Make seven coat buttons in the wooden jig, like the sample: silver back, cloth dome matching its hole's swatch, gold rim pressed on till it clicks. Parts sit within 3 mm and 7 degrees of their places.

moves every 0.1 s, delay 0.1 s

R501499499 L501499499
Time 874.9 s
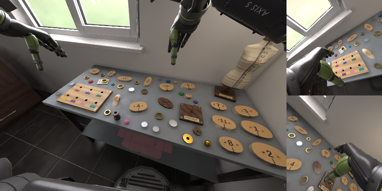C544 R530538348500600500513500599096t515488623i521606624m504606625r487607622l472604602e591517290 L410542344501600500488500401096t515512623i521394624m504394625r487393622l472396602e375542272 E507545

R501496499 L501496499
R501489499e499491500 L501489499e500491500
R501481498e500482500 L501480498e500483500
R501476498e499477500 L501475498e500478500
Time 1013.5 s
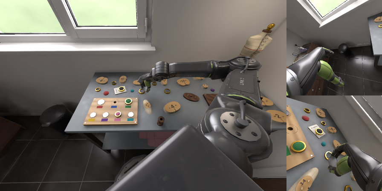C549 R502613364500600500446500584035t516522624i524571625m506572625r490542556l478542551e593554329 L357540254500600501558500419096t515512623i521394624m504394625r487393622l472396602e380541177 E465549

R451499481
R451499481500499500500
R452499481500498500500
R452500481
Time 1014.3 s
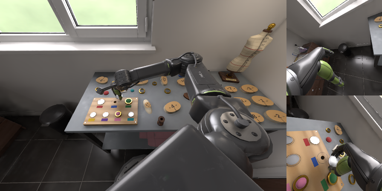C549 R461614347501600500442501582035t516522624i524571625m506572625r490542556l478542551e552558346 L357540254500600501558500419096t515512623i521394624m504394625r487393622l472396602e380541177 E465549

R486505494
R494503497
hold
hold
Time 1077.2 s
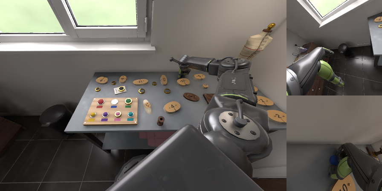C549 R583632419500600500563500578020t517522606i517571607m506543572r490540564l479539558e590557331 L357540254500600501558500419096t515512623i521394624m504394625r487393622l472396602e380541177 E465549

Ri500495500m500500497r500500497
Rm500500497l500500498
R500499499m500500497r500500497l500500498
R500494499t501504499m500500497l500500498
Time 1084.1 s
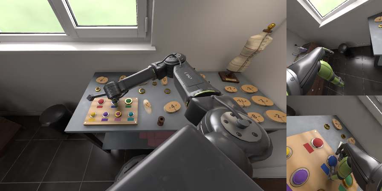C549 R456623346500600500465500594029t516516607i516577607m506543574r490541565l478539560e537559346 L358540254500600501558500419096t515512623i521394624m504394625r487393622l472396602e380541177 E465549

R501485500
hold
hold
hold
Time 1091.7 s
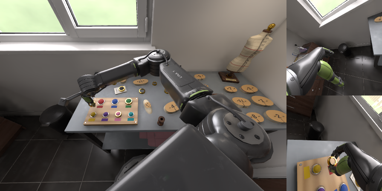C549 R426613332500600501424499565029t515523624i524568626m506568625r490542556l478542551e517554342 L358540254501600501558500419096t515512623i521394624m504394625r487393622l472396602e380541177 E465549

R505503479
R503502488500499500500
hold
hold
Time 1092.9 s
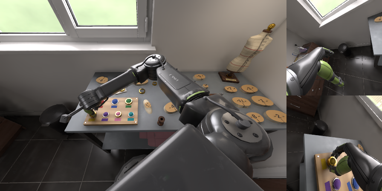C549 R428622322500600500422500563029t515523624i524568626m506568625r490542556l478542551e515558341 L358540254500600501558500419096t515512623i521394624m504394625r487393622l472396602e380541177 E465549

hold
Rt502513497i499494498m499494498
Rt501505499i500498499m500498499
Rt500499500i500501500m500501500
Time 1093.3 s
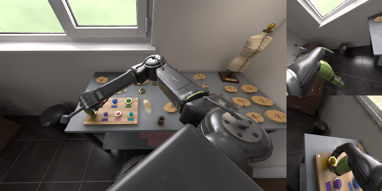C549 R428622322500600500422500563030t515523624i524568625m506568625r490542556l478542551e515559341 L358540254500600501558500419096t515512623i521394624m504394625r487393622l472396602e380541177 E465549

Rt500497500i500503500m501503500
Rt500496500i500504500m500504500
hold
Rt500499500i500503500m500502500r500499502l500499501
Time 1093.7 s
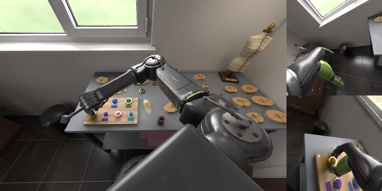C549 R428622322500600500422500563037t515520624i524572625m506572625r490542556l478542551e515559341 L358540254500600501558500419096t515512623i521394624m504394625r487393622l472396602e380541177 E465549

Rm500502500r500497503l501497503
Rr500498506l501498505
Rr500499504
Rr500500503
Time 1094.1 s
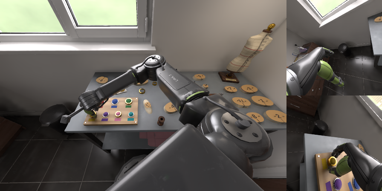C549 R428622322500600500422500563040t515519624i524574625m506574625r490540560l479539555e515559341 L358540254500600501558500419096t515512623i521394624m504394625r487393622l472396602e380541177 E465549

R501497500r500500502l500500502
R501495500r500500502
R502491500r500500502l500500502
R502489500r500500502
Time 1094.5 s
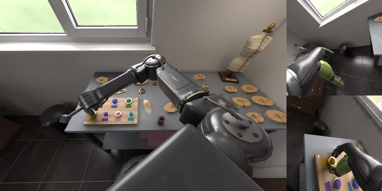C549 R428621322500600500422500563040t515519624i524574625m506574625r490540563l478539557e515558341 L358540254500600501558500419096t515512623i521394624m504394625r487393622l472396602e380541177 E465549

R501492500r500500502l501500502
Rr500500502
hold
hold
Rt500512500i500488500m500489500
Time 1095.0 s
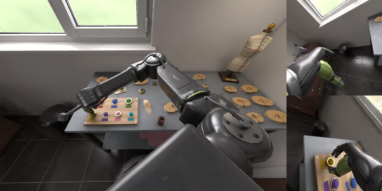C549 R428619322500600500422500563040t515519624i524574625m506574625r490540566l479539559e515557341 L358540254500600501558500419096t515512623i521394624m504394625r487393622l472396602e380541177 E465549

R502499499
R502499498t500511500i500489500m500489500
Rt500504499i499498499m500498499
R501499499t500502500i500498500m500497500
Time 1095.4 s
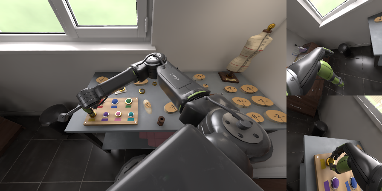C549 R428619321500600500422500563016t515531624i524562626m506562625r490540566l479539559e515557341 L358540254500600501558500419096t515512623i521394624m504394625r487393622l472396602e380541177 E465549

R501499499t500503499i500497499
Rt501509498i499494499m500495499r500500498l500500498
R501500499t500502500i500499500m500499500r500501500l500500501
R501502500t500506499i499498500m500497499r500501498l500500499
R502503500t499495502i501503501m500502501r500500501l500500501
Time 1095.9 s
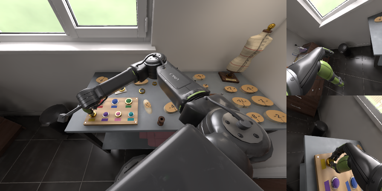C549 R428619321500600500422500563006t516538623i523558624m506559624r490540565l479539559e515557341 L358540254500600501558500419096t515512623i521394624m504394625r487393622l472396602e380541177 E465549

R502503500
R502504500i501503501
R502506500t500494501i500503501
R502507499i500504501m500502501
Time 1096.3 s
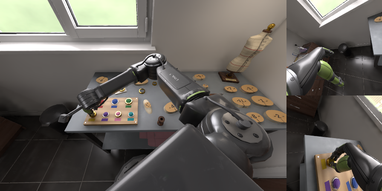C549 R428620321500600500422499563007t515537624i524558625m506559625r490540566l479539559e515557341 L358540254500600501558500419096t515512623i521394624m504394625r487393622l472396602e380541177 E465549

Rt500493501
Ri501505501
Rt500492502
Rt500492502
Rt500484502i501512501m500509501
R503502499t500473501i501523501m500520501
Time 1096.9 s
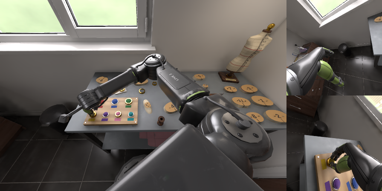C549 R427620322499600501422499563009t515536623i523559625m506560625r490540566l479539559e514558341 L358540254500600501558500419096t515512623i521394624m504394625r487393622l472396602e380541177 E465549

R503496499t501470500i501525500m500522500
R502490500t500487499i500509499m500520500
R501485502t500503500i499497500m500505500
R504485513500502500500t500508500m500495500
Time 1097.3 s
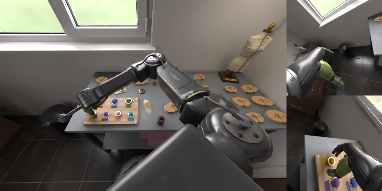C549 R428618321500600500422500563058t515509624i524582625m506582625r490540566l479539559e515556341 L358540254501600501558500419096t515512623i521394624m504394625r487393622l472396602e380541177 E465549

R507486527500504500500i500496500
R509491540500505500500t500503500i500498500m500495500
R511495548500506500500
R512498552500507501500
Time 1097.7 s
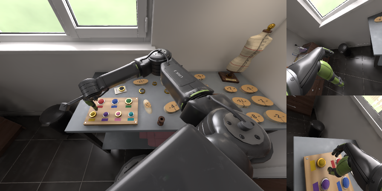C549 R430613332500600500426500567045t515517624i524576625m506577625r490540566l479539559e520553343 L358540254500600501558500419096t515512623i521394624m504394625r487393622l472396602e380541177 E465549

R512499550500507501500
R512499550500507500500
R511498550500506500500
R511499551500506500500
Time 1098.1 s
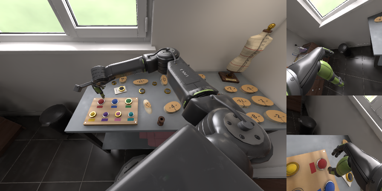C549 R435613354500600500433500574043t515518624i524576626m506576625r490540566l479539559e528553345 L358540254500600501558500419096t515512623i521394624m504394625r487393622l472396602e380541177 E465549

R512500551500507500500
R512500551501507501500
R511501549501506501500
R510504544501506500500
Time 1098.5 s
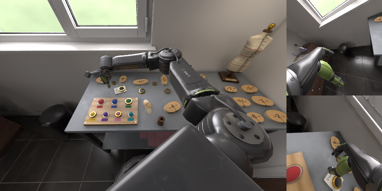C549 R440613377500600499441501580043t515518624i524576626m506576625r490540566l479539559e530554345 L358540254500600501558500419096t515512623i521394624m504394625r487393622l472396602e380541177 E465549

R508506536500506500500
R506507525500505500500
R504506514501503500500
R503503506
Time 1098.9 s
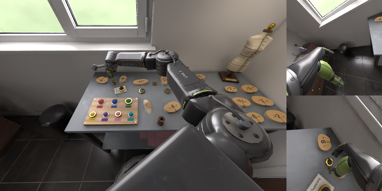C549 R443616393501600499448501585043t515518624i524576626m506576625r490540566l479539559e527556344 L358540254500600501558500419096t515512623i521394624m504394625r487393622l472396602e380541177 E465549

R502501502
hold
hold
hold
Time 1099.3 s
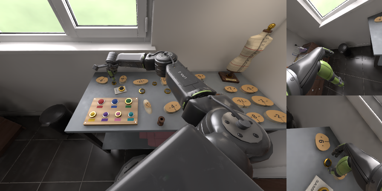C549 R443617395500600500448500586043t515518624i524576626m506576625r490540566l479539559e526557344 L358540254500600501558500419096t515512623i521394624m504394625r487393622l472396602e380541177 E465549

hold
hold
R501498499
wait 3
R501507500
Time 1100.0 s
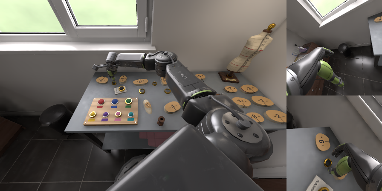C549 R443617395500600500448500586043t515518624i524576626m506576625r490540566l479539559e526557344 L358540254500600501558500419096t515512623i521394624m504394625r487393622l472396602e380541177 E465549

R501515500
R501519500
R501519500
R501515499
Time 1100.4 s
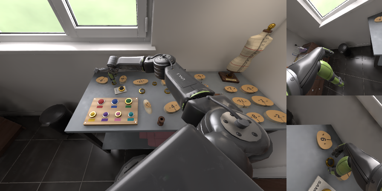C549 R443624395501600500448500586043t515518624i524576626m506576625r490540566l479539559e525560344 L358540254500600501558500419096t515512623i521394624m504394625r487393622l472396602e380541177 E465549

R501507499
R501502500
R502501500
hold
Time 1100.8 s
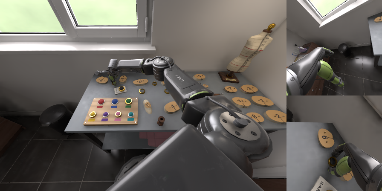C549 R443627395500600500448500586043t515518624i524575625m506576625r490540566l479539559e524562344 L358540254500600501558500419096t515512623i521394624m504394625r487393622l472396602e380541177 E465549

hold
Rt500504500i500495500m500496500
hold
Rt500504500i500495500m500496500
Rt500504500i500494500m500496500
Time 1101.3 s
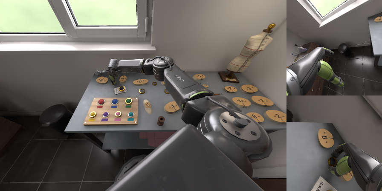C549 R443627395500600500448500586037t515521624i524573626m506573625r490540566l479539559e525562343 L358540254500600501558500419096t515512623i521394624m504394625r487393622l472396602e380541177 E465549

Rt500504500i500494500m500496500
Rt500504500i500493500m500496500
Rt500499500i500493499m500501500
Rt500503499i499497499m500499499
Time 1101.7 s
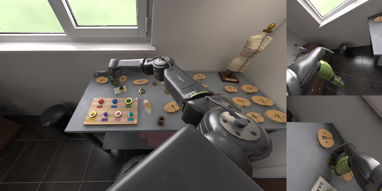C549 R443627395500600500449500586032t515522625i524569626m506570625r490540566l479539559e524562344 L358540254500600501558500419096t515512623i521394624m504394625r487393622l472396602e380541177 E465549

Rt500511498i499495499m500496499r500500498l500500499
Rt501518496i498493498m500492498r500500497l501500497
Rt502519496i499491498m500492498
Ri499490497m500491497r500500497l501501497
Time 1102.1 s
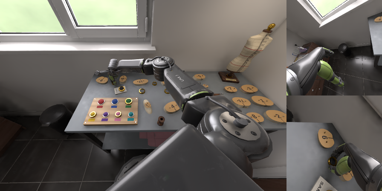C549 R443627395500600500448500586030t515524624i524568626m506569625r490540564l479539558e525562344 L358540254500600501558500419096t515512623i521394624m504394625r487393622l472396602e380541177 E465549

Rr500500497l501500497
Rl500500498
Rr500500497l500500498
R502497499
R502491499r500501497l500501498
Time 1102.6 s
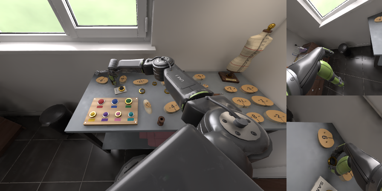C549 R443627395500600500448500586029t515524624i524568625m506569625r490540560l479539554e524562343 L358540254500600501558500419096t515512623i521394624m504394625r487393622l472396602e380541177 E465549

R501480496
R501470490500498501500
R502469478500496501500t502518495i498491498r499501499l500501499
R504476462500496500500
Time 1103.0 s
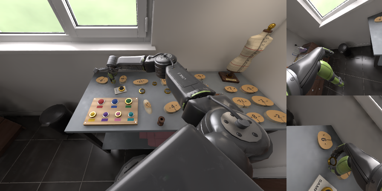C549 R443619393500600500447500585029t515524624i524567625m506569625r491541557l479540552e527558344 L358540254501600501558500419096t515512623i521394624m504394625r487393622l472396602e380541177 E465549

R504485451500495499500
R503493447500495500500r500501499l500501499
R503498446499495500500
R504500446499495500500
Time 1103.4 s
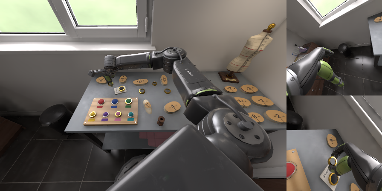C549 R444613374500600501442499581029t516524624i524568626m506569625r490542557l478541551e535553346 L358540254500600501558500419096t515512623i521394624m504394625r487393622l472396602e380541177 E465549

R504500447499495500500
R503500446499495499500
R503499445499495499500
R503499446500495500500
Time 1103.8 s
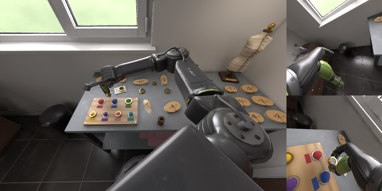C549 R445613350500600500436500577029t516524624i524568626m506569625r490542556l478542551e536553346 L358540254500600501558500419096t515512623i521394624m504394625r487393622l472396602e380541177 E465549

R503501450500495500500e488498499
R503503456499495500500
R503503466499496500500
R502503477499497500500
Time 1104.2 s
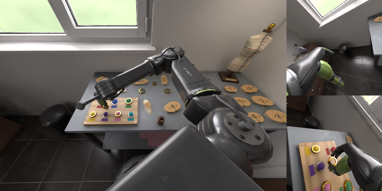C549 R446613328500600500430499572029t516524624i524568626m506569625r490542556l478542551e532553346 L358540254501600501558500419096t515512623i521394624m504394625r487393622l472396602e380541177 E465549

R502502488
hold
R501499499
hold
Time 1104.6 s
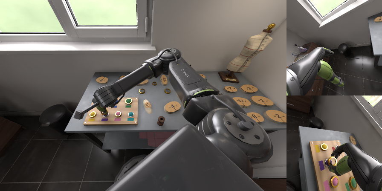C549 R446615322500600500428500570029t516524624i524568626m506569625r490542556l478542551e529554345 L358540254500600501558500419096t515512623i521394624m504394625r487393622l472396602e380541177 E465549

hold
R501505500
R500511500
R500515500
R501515500
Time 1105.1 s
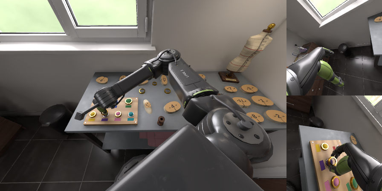C549 R446617322500600500428500570029t516524624i524568626m506569625r490542556l478542551e529555345 L358540254500600501558500419096t515512623i521394624m504394625r487393622l472396602e380541177 E465549

R501510500
R501505500
hold
hold
